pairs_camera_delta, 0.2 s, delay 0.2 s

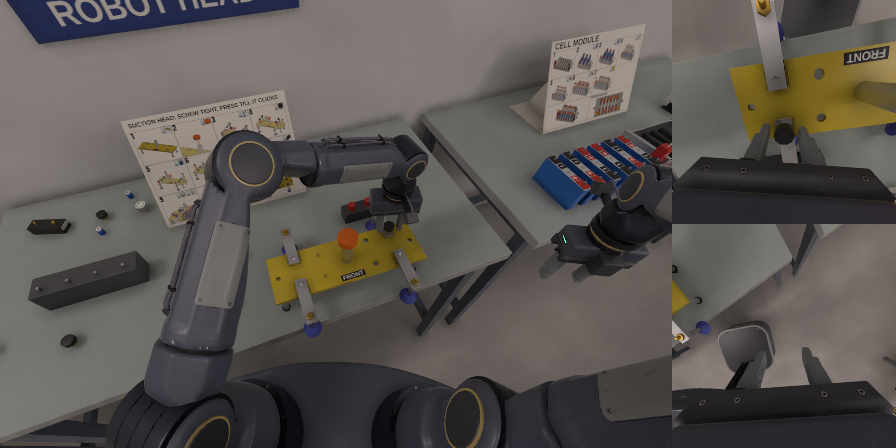R 429 94 582, 0 59 81, 99 10 -8, 50. L 134 4 774, 0 59 81, -100 7 -5, 39. Base. Head 1 54. Camera 1594, 0 -59 -81

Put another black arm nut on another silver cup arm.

R: position x=+0 y=+0 z=+0 | L: position x=-5 y=-20 z=-32 rotation rx=-0.1 ry=-1.8 rz=-2.3
